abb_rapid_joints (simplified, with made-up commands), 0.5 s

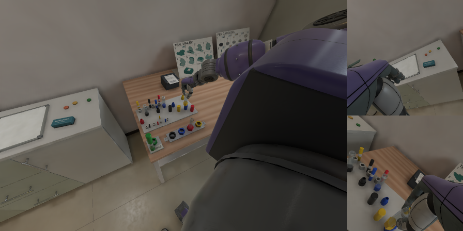R joints 15 98 -29 108 52 -28 54, 418 -472 144, 2 -2 -100, 98 -17 3, 7, tips 15 30 124, 16 61 125, 7 44 64, -10 42 56. L joints 96 60 -38 117 74 -106 44, 446 264 446, 0 0 -100, -100 0 0, 96, tips 15 12 123, 21 -106 124, 4 -106 125, -13 -107 122. Torso joints 496. Base. Head -45 50. Camera 104 -55 577, 45 -45 -77, -71 -71 0
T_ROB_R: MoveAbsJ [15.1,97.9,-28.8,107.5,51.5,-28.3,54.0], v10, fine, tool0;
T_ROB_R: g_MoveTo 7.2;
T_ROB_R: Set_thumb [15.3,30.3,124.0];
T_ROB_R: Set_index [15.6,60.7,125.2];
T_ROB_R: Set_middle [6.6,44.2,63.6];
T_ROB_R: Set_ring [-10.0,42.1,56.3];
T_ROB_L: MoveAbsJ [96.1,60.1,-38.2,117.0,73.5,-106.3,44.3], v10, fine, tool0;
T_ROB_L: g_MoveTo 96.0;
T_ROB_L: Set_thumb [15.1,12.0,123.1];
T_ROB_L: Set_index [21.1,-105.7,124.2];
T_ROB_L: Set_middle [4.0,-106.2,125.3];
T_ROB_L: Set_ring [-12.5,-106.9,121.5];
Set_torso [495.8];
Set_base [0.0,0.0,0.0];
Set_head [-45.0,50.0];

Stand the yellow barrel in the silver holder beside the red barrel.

T_ROB_R: MoveAbsJ [44.8,112.2,-74.9,124.2,15.5,-15.6,83.6], v400, fine, tool0;
T_ROB_R: g_MoveTo 0.0;
T_ROB_R: Set_thumb [15.9,42.9,120.2];
T_ROB_R: Set_index [17.4,49.1,121.4];
T_ROB_R: Set_middle [6.6,44.1,63.0];
T_ROB_R: Set_ring [-9.9,42.3,55.9];
T_ROB_L: MoveAbsJ [96.1,60.0,-38.3,116.9,73.4,-106.2,44.2], v10, fine, tool0;
Set_base [0.0,-0.1,0.0];
